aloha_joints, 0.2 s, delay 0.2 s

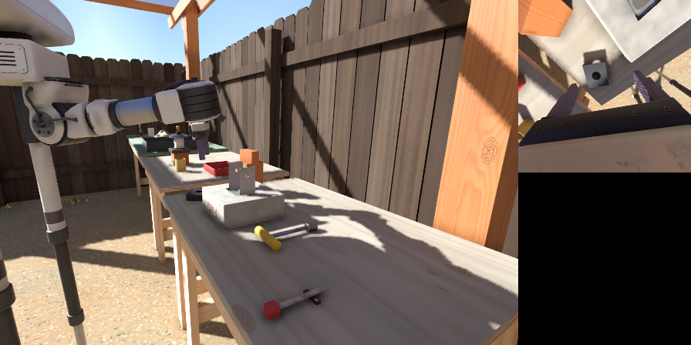R joints 27 98 -80 119 -83 95 107, 610 224 193, 9 -1 -100, -26 -97 -1, 98. Torso joints 622. Base. Camera 518 -798 358, 28 93 -23, 96 -29 1
[0.480, 1.708, -1.397, 2.072, -1.452, 1.666, 1.867, 0.89, 0.622, 0.000, 0.000, 0.000]

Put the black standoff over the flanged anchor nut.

[0.353, 1.616, -1.546, 2.024, -1.515, 1.572, 1.990, 0.89, 0.622, 0.000, 0.000, 0.000]
